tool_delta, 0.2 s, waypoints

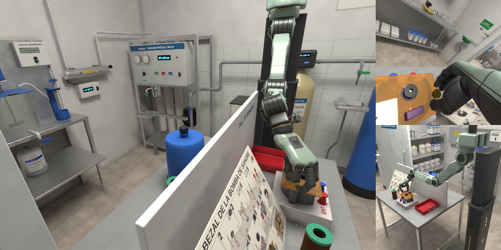R 340 427 497, 0 100 -1, 27 -1 -96, 36, tips 19 29 149, 31 84 150, 8 84 150, -13 48 79. Base. Camera 576, -2 38 92, 100 5 0

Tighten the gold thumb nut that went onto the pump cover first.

R500500501500500500499t499502499i500500500m500498500r500500500 B500500500
